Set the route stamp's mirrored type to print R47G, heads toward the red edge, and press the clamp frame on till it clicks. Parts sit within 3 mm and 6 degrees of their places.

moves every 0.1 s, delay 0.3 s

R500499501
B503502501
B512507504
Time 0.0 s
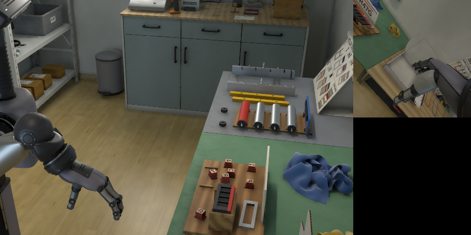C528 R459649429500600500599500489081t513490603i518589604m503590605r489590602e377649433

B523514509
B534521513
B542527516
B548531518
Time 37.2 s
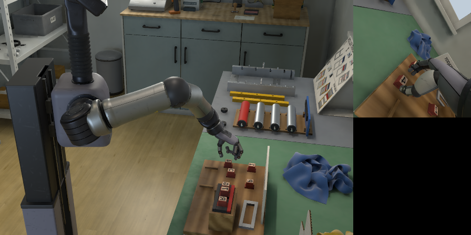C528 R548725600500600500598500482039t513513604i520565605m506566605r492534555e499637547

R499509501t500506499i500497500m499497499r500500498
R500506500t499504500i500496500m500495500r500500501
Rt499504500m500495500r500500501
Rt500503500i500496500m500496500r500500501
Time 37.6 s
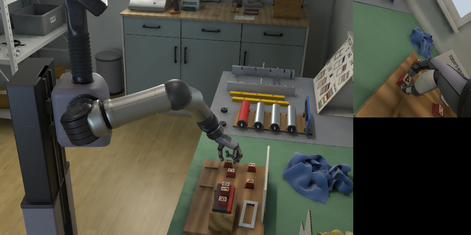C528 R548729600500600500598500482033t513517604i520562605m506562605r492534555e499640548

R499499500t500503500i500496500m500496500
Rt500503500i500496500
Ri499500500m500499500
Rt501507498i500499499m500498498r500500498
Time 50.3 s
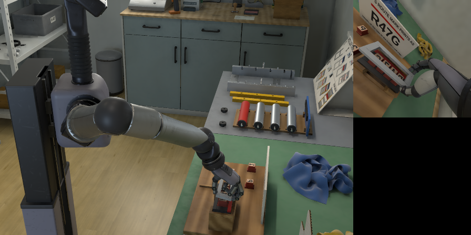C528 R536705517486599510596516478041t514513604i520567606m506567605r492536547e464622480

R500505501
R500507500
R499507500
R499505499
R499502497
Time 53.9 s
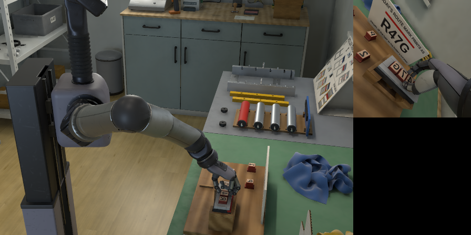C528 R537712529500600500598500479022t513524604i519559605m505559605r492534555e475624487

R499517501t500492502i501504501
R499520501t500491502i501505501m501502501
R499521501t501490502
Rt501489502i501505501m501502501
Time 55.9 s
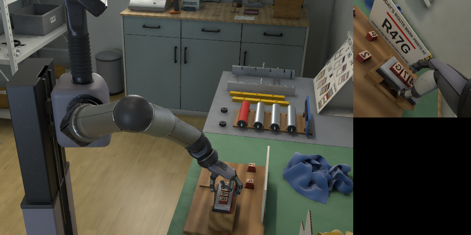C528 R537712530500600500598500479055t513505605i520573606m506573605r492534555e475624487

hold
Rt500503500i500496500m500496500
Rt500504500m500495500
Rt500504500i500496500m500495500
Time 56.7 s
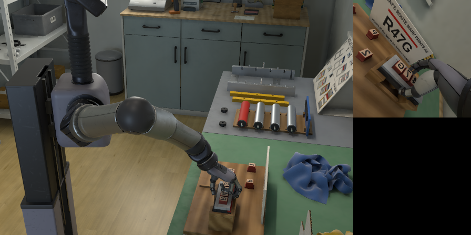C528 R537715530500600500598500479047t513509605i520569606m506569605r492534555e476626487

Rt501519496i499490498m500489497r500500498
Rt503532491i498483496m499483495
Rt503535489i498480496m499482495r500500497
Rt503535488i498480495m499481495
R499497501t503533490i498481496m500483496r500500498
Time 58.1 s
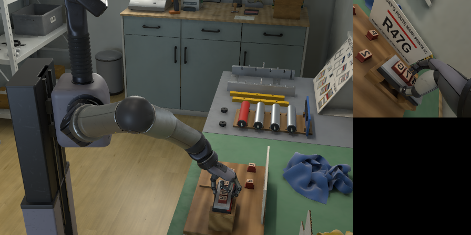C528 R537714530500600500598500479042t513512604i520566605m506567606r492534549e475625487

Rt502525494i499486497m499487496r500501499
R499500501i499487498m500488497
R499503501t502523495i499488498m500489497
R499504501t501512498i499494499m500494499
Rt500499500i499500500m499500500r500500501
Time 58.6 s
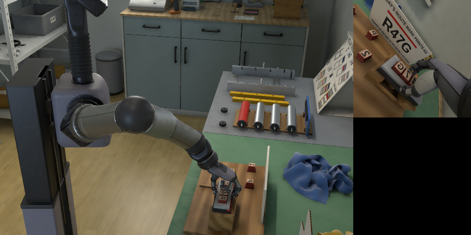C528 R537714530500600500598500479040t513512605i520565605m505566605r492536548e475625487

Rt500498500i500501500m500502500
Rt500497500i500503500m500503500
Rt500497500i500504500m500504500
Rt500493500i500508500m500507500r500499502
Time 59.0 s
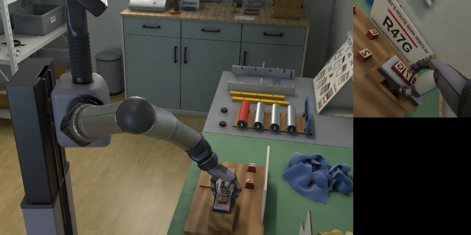C528 R537715530500600500598500479044t513510605i520567605m505568605r492536548e476625487

Rt500486500i500515500m500514500r500499504
Ri500512500r500499505
Rr500499505
hold
hold
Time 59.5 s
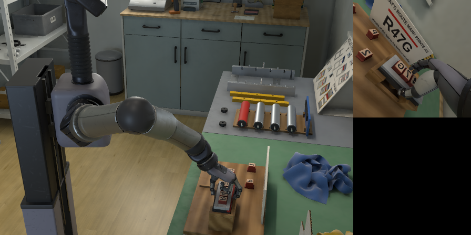C528 R537715530500600500598500479059t512504605i520576606m505575606r492535550e476626487

Rr500500501
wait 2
R500497501
R500495501
R499491501
R499486501
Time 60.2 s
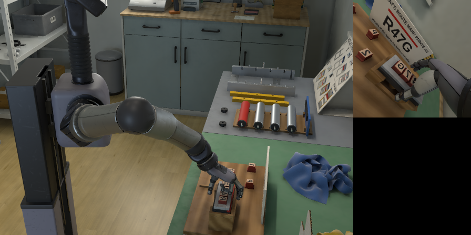C528 R537715530500600500598500479075t512495605i520583606m505583605r492534555e476626487

R499478501
R498469502
R495460503e480484495
R490453504
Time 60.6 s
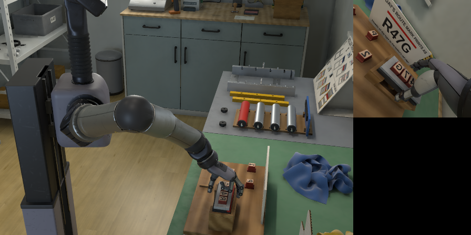C528 R537712530500600500598500480075t512495605i520583606m505583605r492534555e475624487

R486453505
R484457506
R485465506
R489473505
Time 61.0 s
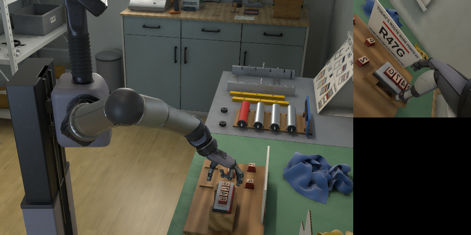C528 R535698530500600500598500479075t512495605i520583606m505583605r492534555e466617485

R493482504
R496490502
hold
hold
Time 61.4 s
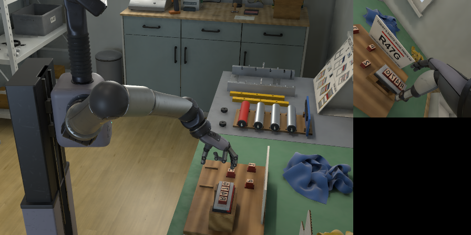C528 R530686532501600500598500479075t512495605i520583606m505583605r492534555e460614484

R500499501
hold
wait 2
R500500502
hold
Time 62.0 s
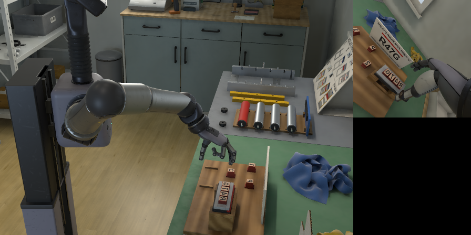C528 R530685532500600500598500479075t512495605i520583606m505583605r492534555e459613484

hold
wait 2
R500499501
hold
hold
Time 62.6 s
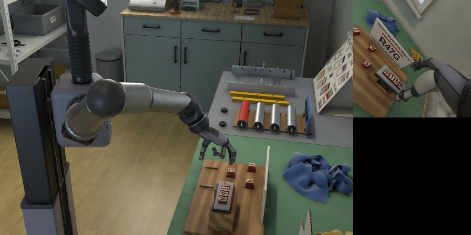C528 R530685532500600500598500479075t512495605i520583606m505583605r492534555e460613484

hold
hold
hold
hold
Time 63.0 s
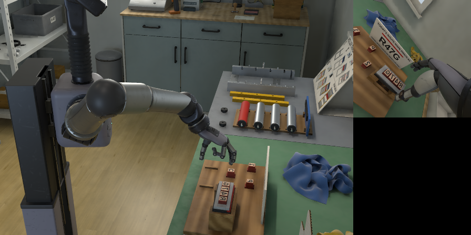C528 R530685532500600500598500479075t512495605i520583606m505583605r492534555e460613484

hold
hold
hold
hold
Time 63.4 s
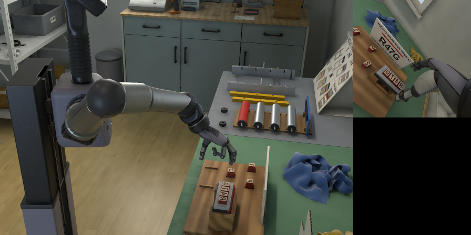C528 R530685532500600500598500479075t512495605i520583606m505583605r492534555e460613484

done
